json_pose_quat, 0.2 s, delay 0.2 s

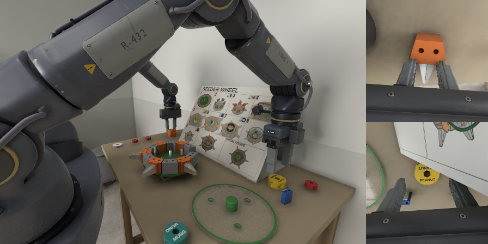R 620 -235 64, 0 0 -100, 100 5 0, 65. L 557 344 29, 0 0 -100, -100 10 0, 29. Base. Camera 175 -487 300, 47 85 -24, 87 -49 -2
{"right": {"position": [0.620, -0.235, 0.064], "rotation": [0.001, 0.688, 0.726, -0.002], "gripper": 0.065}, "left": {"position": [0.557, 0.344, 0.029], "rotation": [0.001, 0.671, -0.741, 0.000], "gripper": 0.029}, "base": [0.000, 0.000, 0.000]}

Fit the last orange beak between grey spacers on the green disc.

{"left": {"position": [0.553, 0.320, 0.062], "rotation": [0.002, 0.628, -0.779, 0.000], "gripper": 0.000}}
